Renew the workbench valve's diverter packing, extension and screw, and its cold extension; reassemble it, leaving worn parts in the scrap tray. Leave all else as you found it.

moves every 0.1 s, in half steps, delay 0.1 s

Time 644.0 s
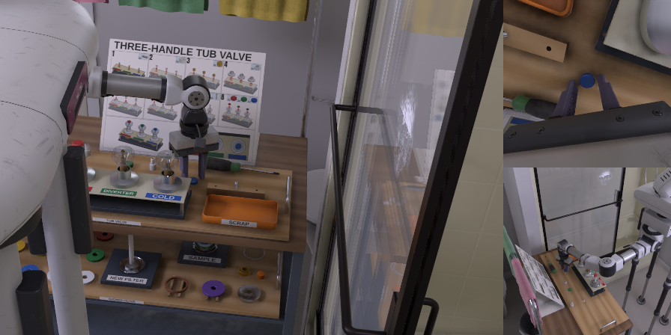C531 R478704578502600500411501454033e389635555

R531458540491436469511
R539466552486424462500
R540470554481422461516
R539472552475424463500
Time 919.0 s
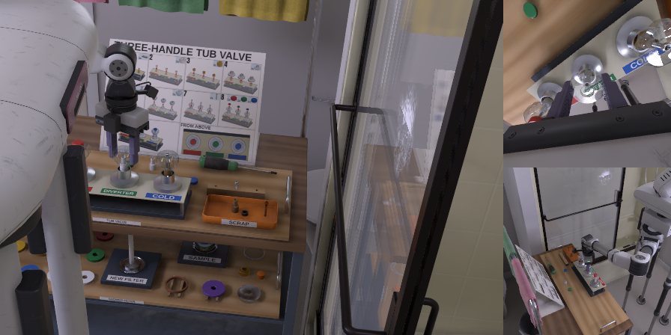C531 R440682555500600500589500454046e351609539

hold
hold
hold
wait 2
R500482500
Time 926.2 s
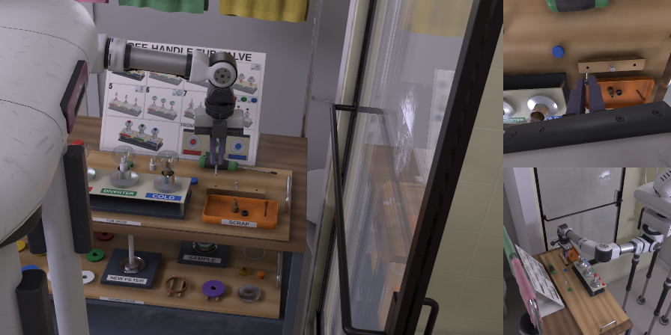C531 R492690568499600500600501507007e403621554

hold
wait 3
R500502500
R500506500
R500510500
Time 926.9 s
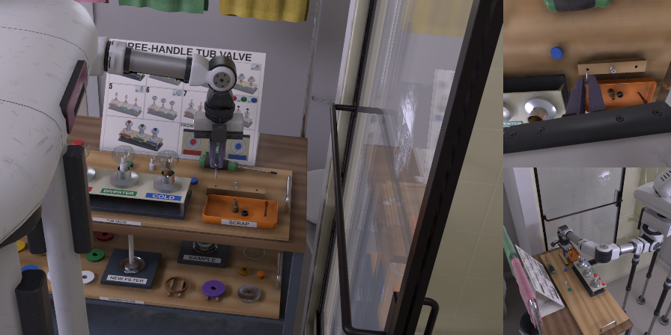C531 R492691568500600500600500507007e403621554

R500512500
R500512500
R500512500
R500512500
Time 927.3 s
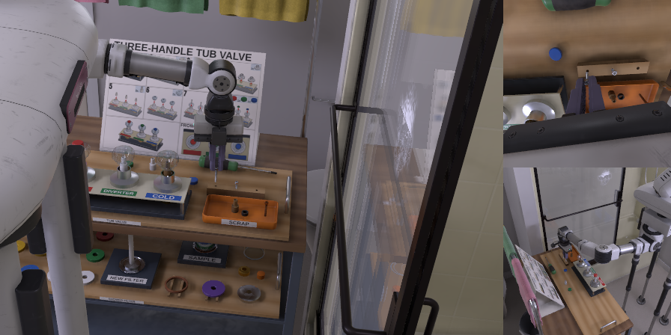C531 R492693568500600500600500507007e403623555

R500512500
R500510500
R500510500
R500512500
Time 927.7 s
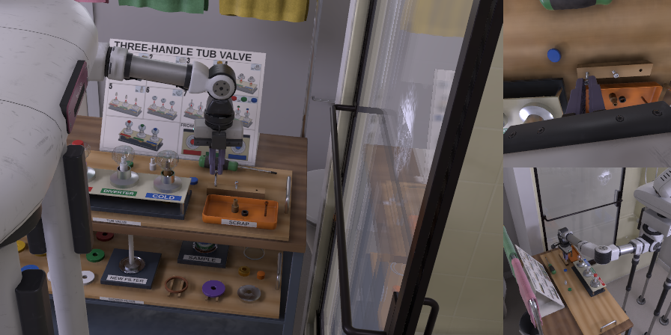C531 R492696568500600500600500507007e403624555

R500512500
R500512500
R500512500
R500512500
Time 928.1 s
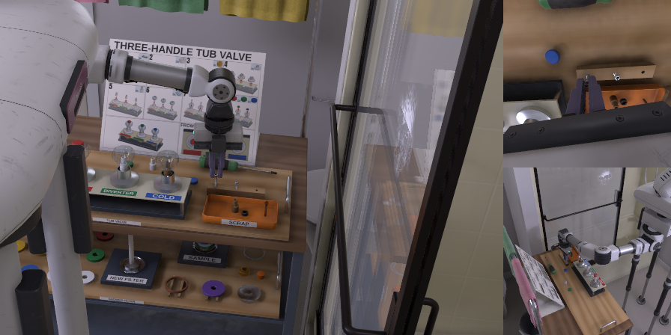C531 R492698568500600500600500507007e403625555

R500512500
R500510500
hold
hold
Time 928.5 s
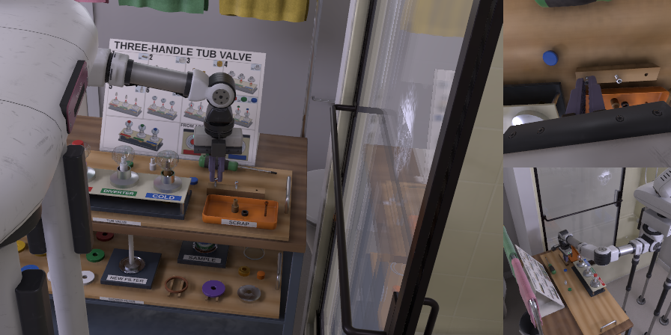C531 R492701568499600500600501507007e403626555

R500500500500500500510
hold
hold
hold
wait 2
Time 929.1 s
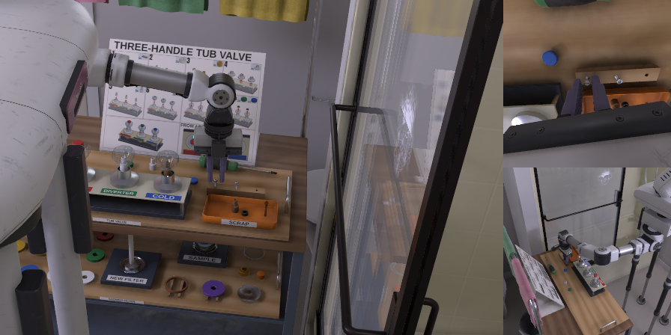C531 R492701568499600500600501507017e403626555

hold
hold
hold
hold
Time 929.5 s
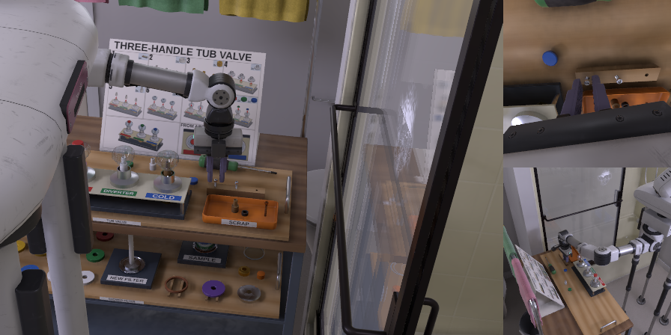C531 R492701568499600500600501507017e403626555

hold
R504480498
R513460498500500500503
R536464496
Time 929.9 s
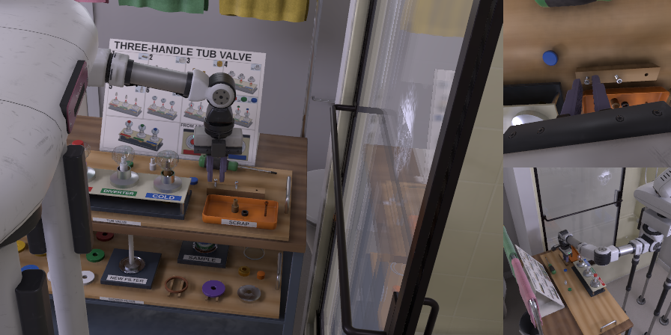C531 R492699568500600500600500507017e403626555

R558480491502500499505
R558492491
R542496495
R521500498499500498500
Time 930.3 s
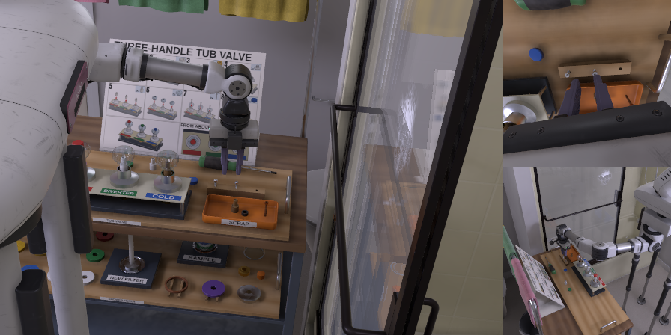C531 R503694566500600501600500507022e414624553

R506500499
R500500500
hold
hold
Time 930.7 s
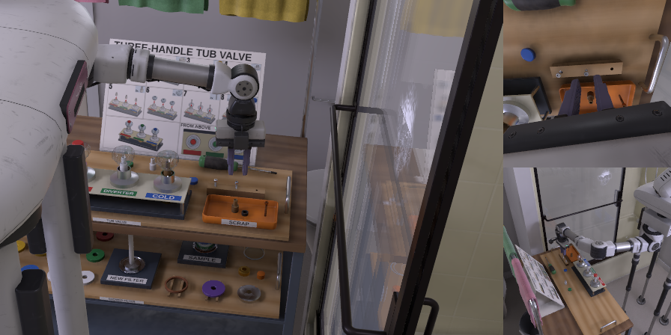C531 R505694566500600500600499507022e415624553

R499516503
R498532505
R499538503
R501530502
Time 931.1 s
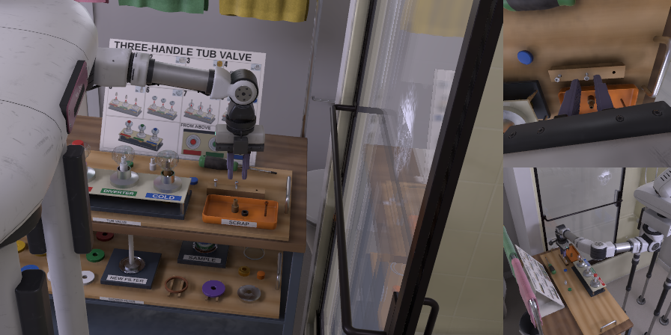C531 R505698567500600500600500507022e415626553

R500516500
hold
hold
R498500501500500500496
hold
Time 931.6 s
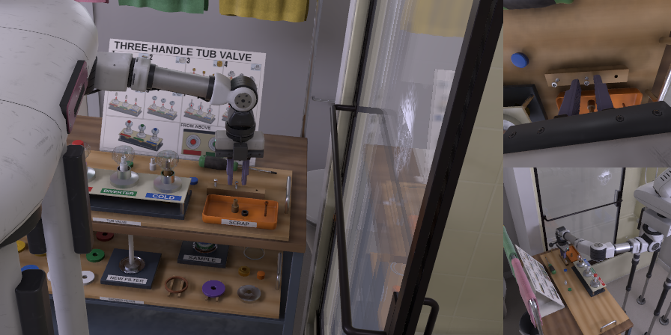C531 R505701566501600500600499507022e415628553

hold
hold
R502500499500500500496
hold
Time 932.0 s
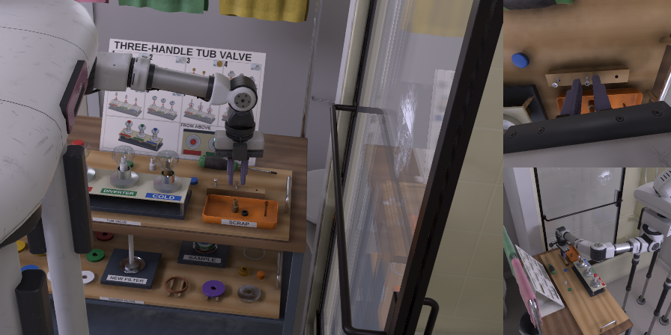C531 R504701567500600500600499507018e415628553

R500500500500500500496
hold
R500500500500500500497
hold
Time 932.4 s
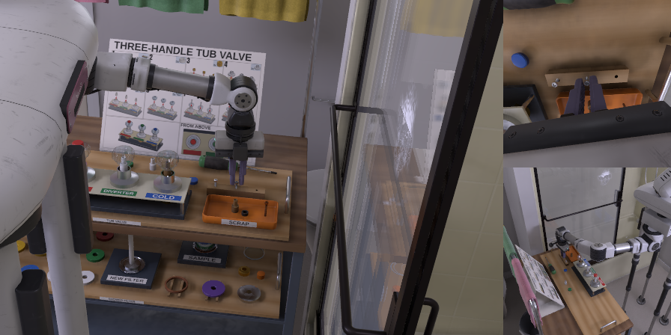C531 R505701567500600500600499507010e415628553

hold
hold
R500478500
R500456500
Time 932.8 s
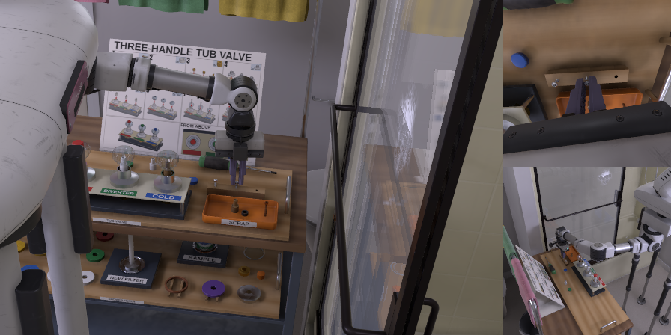C531 R505700566500600500600499507008e415627553

R500444500
R500440500
R500432500
R499424498
